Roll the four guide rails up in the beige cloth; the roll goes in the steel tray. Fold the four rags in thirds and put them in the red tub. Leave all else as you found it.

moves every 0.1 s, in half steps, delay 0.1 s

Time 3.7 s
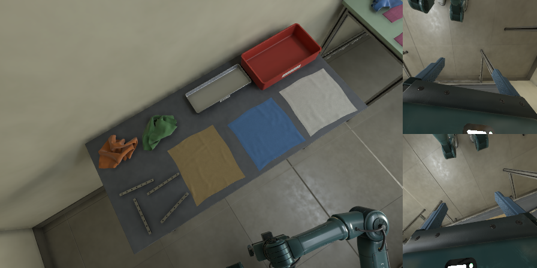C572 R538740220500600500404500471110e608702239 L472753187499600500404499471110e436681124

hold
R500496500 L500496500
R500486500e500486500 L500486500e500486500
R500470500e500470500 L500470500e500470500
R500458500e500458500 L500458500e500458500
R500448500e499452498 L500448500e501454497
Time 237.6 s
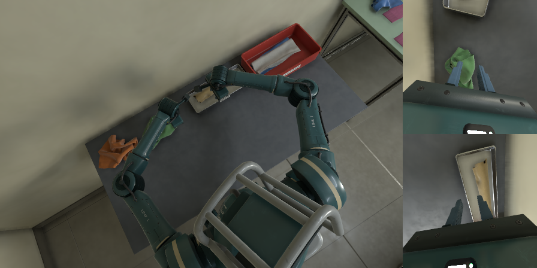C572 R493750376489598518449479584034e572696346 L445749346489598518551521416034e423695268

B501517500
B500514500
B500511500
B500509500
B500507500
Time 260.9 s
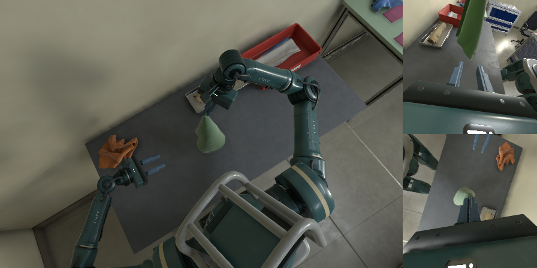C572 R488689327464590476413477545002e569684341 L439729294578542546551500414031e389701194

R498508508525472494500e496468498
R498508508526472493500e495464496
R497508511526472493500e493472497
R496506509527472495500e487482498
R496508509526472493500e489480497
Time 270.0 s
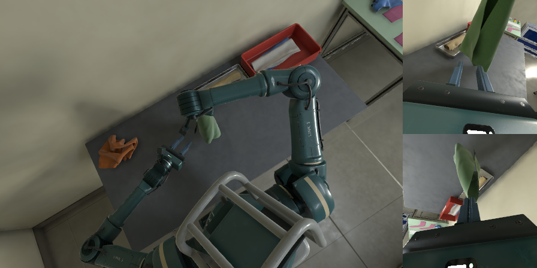C572 R485695336509593536403500524002e553648330 L462743320551537578584500445031e393714215

hold
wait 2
L505504504500500500497
L511506510
L516510514500500500496
L518510517
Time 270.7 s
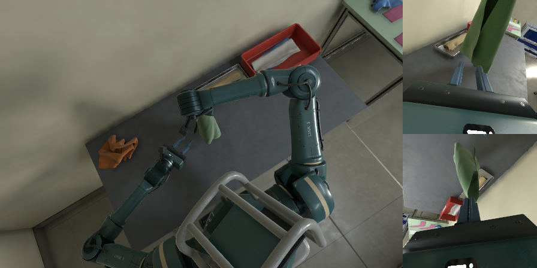C572 R485695336509593536403500524002e553648330 L463744321551537578584500445027e393715216

L519512519
L519514519
L520514521
L519512523
L521514527
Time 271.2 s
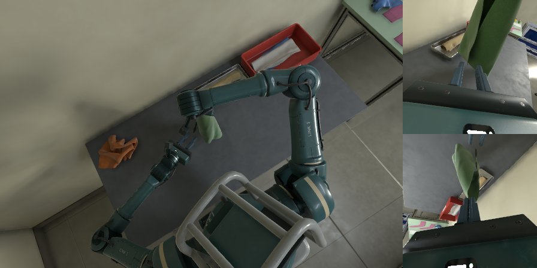C572 R485695336509593536403500524002e553648330 L468747326551537578583500445027e397721221

L520514528e516512530
L515510521
L509506515
L505504509
L502502503500500500497
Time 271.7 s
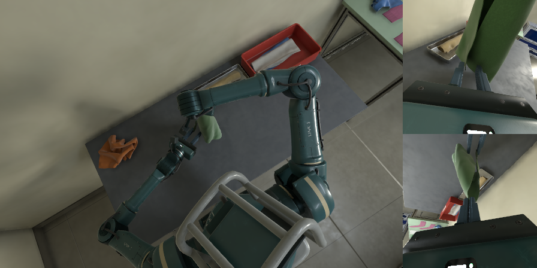C572 R485695336509593536403500524002e553648330 L472750332551537578584500445027e401724228

L500500500500500500496
hold
L500498500500500500503
hold
hold
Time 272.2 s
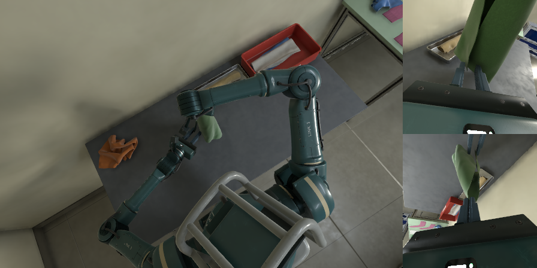C572 R485695336509593536403500524002e553648330 L472750332551537578584500445026e401724228

hold
hold
hold
L498500501500500500493
L497500502500500500490
L495502503500500500493
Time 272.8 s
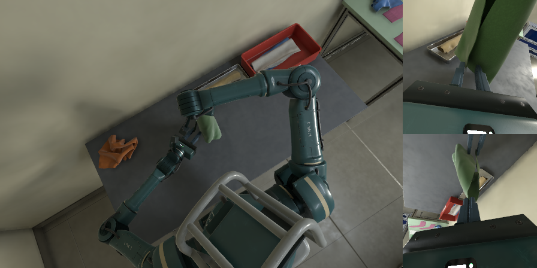C572 R485695336509593536403500524002e553648330 L472750332551537578584500445020e401724228

L495502503500500500494
hold
L496500500500500500497
hold
L497500502
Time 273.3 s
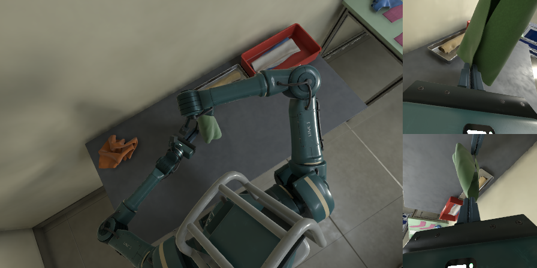C572 R485695336509593536403500524002e553648330 L471750333551537578583500445004e400723228

hold
L498500501500500500495
L500500500
hold
hold
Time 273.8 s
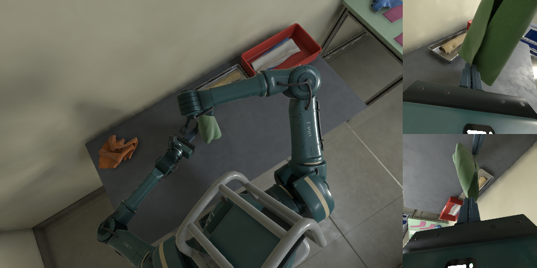C572 R485695336509593536403500524002e553648330 L470750333551537578584500445002e400723229

hold
hold
hold
hold
hold
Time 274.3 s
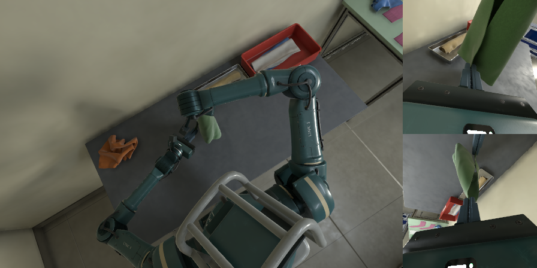C572 R485695336509593536403500524002e553648330 L470750333551537578584500445002e400723229

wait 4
R502502499497496499500 L494496494497502502500
R503504498497490499500 L488490488495504503500
R503504498496484500500 L481486484494504506500
R505504497496482500500 L477484479493506507500
R507506496494478499500 L474482474491508508500
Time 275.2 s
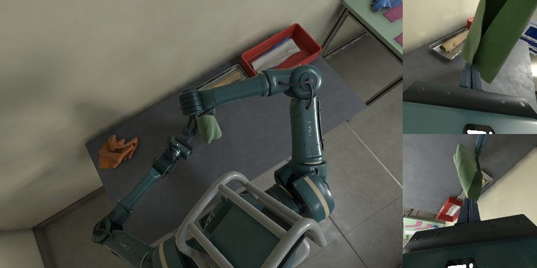C572 R485696336507593535402500517002e555649331 L468748331552540576582500443002e397717228

R507508493493476500500e522506505 L473478472489510509500
R507508493493472500500e525506506 L471476468487510510500
R509508492493470500500 L470476467487510510500
R510510489493470500500 L472476466487512510500
R510512489493468500500 L473474467487512510500
